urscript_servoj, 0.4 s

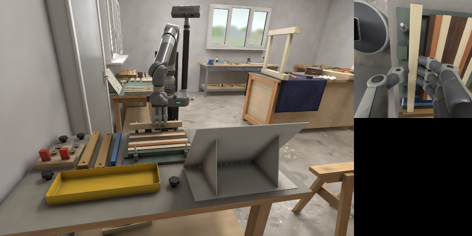R joints -17 21 -26 108 -3 59 -39, 577 -44 938, 5 1 -100, 99 14 5, 16, tips 0 -21 175, 30 18 177, 0 18 178, -30 18 178. Torso joints 684. Base. Camera 1546 -4 1353, -93 6 -37, 5 100 3
servoj([-0.2890, 0.3738, -0.4539, 1.8763, -0.0523, 1.0380, -0.6881])
rq_move(228)
set_thumb([0.000, -0.021, 0.175])
set_index([0.030, 0.018, 0.177])
set_middle([0.000, 0.018, 0.178])
set_ring([-0.030, 0.018, 0.178])
set_torso([0.684])
set_base([0.000, 0.000, 0.0000])

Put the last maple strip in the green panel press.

servoj([-0.3174, 0.4133, -0.4554, 1.9129, -0.0474, 0.9319, -0.6183])
rq_move(253)
set_thumb([0.000, 0.003, 0.164])
set_index([0.030, 0.005, 0.172])
set_middle([0.000, 0.004, 0.173])
set_ring([-0.030, 0.004, 0.173])
set_base([0.000, 0.000, -0.0001])
